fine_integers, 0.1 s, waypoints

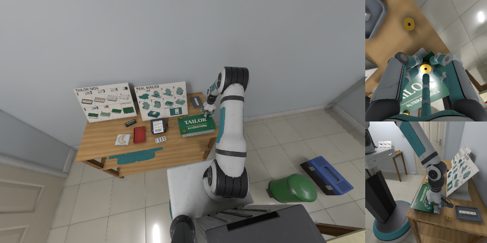R 622 -174 870, 0 0 -100, -100 10 0, 35, tips 0 -26 147, 25 -8 147, 15 21 147, -15 20 146, -25 -8 146. Base. Head -11 55. Camera 14 171 1713, 56 -11 -82, -20 -98 0
62167,-17401,87011,-21102,23235,23,3537,0,-2628,14660,2478,-757,14694,1465,2063,14664,-1516,2048,14631,-2495,-841,14644,0,0,0,-2004,9639

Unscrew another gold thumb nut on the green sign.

62201,-17371,87004,-20786,23534,33,3609,0,-2688,14585,2510,-775,14707,1492,2088,14677,-1543,2072,14645,-2480,-843,14647,-1,52,1,-1928,9645
